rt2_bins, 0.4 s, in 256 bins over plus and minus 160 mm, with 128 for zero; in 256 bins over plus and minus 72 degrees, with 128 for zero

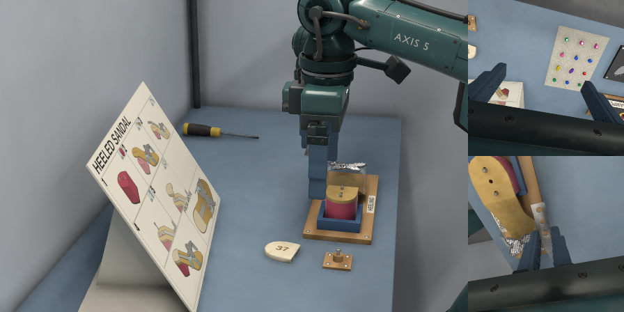R 433 -45 145, 0 -10 -99, 100 2 0, 16. L 349 450 307, 0 0 -100, 0 100 0, 110. Base. Camera 252 1291 683, 23 -89 -39, -97 -24 -2

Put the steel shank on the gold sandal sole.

0 96 165 104 137 128 128 254 128 128 128 128 128 128 0 128 128 128
